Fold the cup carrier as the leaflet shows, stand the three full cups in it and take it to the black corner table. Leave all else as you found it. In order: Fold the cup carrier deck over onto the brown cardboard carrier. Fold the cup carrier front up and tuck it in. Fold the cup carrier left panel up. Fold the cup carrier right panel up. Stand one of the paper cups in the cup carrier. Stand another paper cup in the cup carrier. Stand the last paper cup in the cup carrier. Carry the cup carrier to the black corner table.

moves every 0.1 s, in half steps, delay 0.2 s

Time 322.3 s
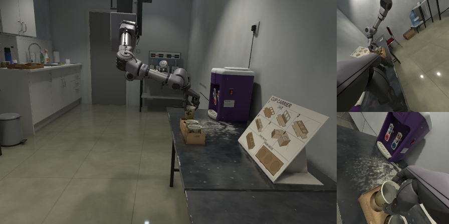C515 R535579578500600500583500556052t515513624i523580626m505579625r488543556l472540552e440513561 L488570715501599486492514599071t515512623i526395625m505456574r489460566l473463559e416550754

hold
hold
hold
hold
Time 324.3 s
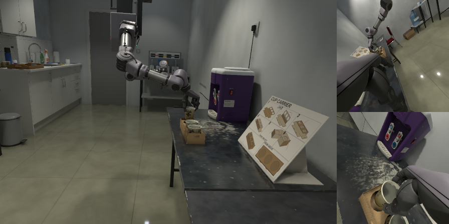C515 R535581578500600500583500556052t515513624i523580626m505579625r488543556l472540552e440515563 L488570715501599486492514599071t515512623i526395625m505456574r489460566l473463559e416550754

R498536499
R498536499
R498534499
R500526500
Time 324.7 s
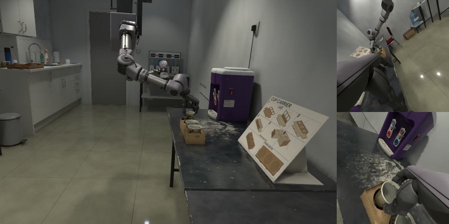C515 R534589578500600500583500556052t515513624i523580626m505579625r488543556l472540552e440520567 L488570715501599486492514599071t515512623i526395625m505456574r489460566l473463559e416550754

R500518500
R500510500
R498506499
hold
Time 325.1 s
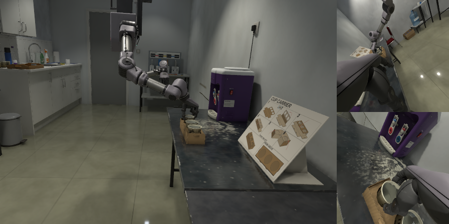C515 R534594578500600500583500556052t515513624i523580626m505579625r488543556l472540552e441523569 L488570715501599486492514599071t515512623i526395625m505456574r489460566l473463559e416550754

hold
hold
hold
hold
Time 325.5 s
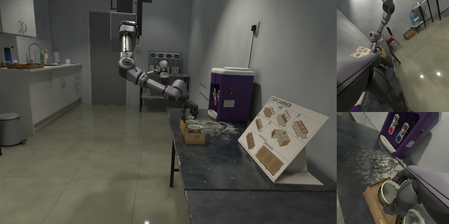C515 R534595578500600500583500556052t515513624i523580626m505579625r488543556l472540552e441523569 L488570715501599486492514599071t515512623i526395625m505456574r489460566l473463559e416550754

hold
hold
hold
hold
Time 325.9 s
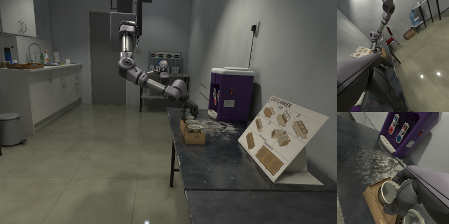C515 R534595578500600500583500556052t515513624i523580626m505579625r488543556l472540552e441523569 L488570715501599486492514599071t515512623i526395625m505456574r489460566l473463559e416550754

hold
hold
hold
hold
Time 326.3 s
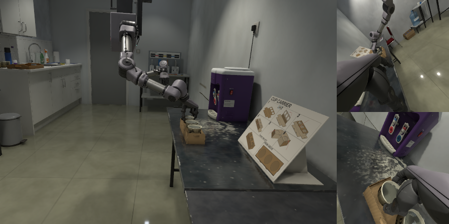C515 R534595578500600500583500556052t515513624i523580626m505579625r488543556l472540552e441523569 L488570715501599486492514599071t515512623i526395625m505456574r489460566l473463559e416550754

hold
Rl500500499
Rt500506500i500499500m500498500r500499501l500499500
Rt500492502i501511502m500511502r500498504l500498503
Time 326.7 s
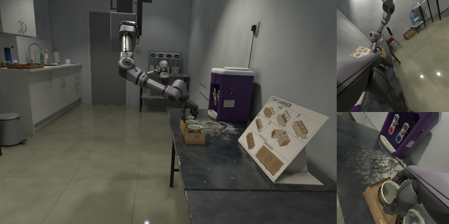C515 R534595578500600500583500556052t515513624i523580626m505579625r488543556l472540552e441523569 L488570715501599486492514599071t515512623i526395625m505456574r489460566l473463559e416550754

Rt500483500i502520500m500522500r500499505l500500506
Rt500479499i502522498m500523500r500498507l500498507
R500500500t500481497m500517498r500499507l500499506
Ri501507498m500508499r500499505
